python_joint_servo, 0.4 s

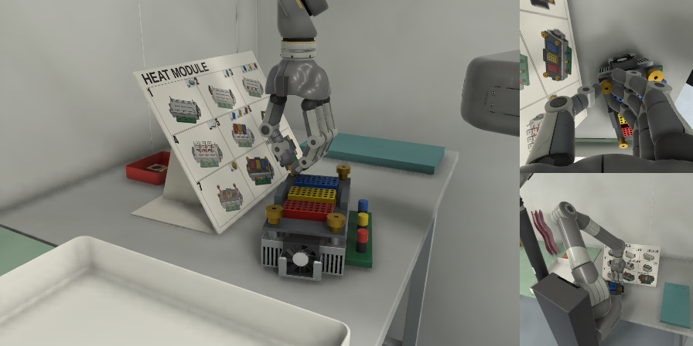R joints -69 48 -58 128 52 51 114, 449 133 106, 0 0 -100, -96 -29 0, 16, tips 0 -20 177, 30 17 178, 0 19 178, -30 17 178. Torso joints 846. Base. Camera -67 699 361, 69 -64 -35, -68 -73 0
arm.servo_j([-1.197, 0.829, -1.004, 2.233, 0.899, 0.887, 1.997])
arm.gripper.move(0.016)
arm.move_thumb(0.000, -0.020, 0.177)
arm.move_index(0.030, 0.017, 0.178)
arm.move_middle(0.000, 0.019, 0.178)
arm.move_ring(-0.030, 0.017, 0.178)
torso.move(0.846)
base.move(0.000, 0.000, 0.000)

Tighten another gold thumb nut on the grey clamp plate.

arm.servo_j([-1.277, 0.939, -1.114, 2.231, 0.965, 1.021, 2.515])
arm.gripper.move(0.001)
arm.move_thumb(0.000, -0.019, 0.176)
arm.move_middle(0.000, 0.009, 0.175)
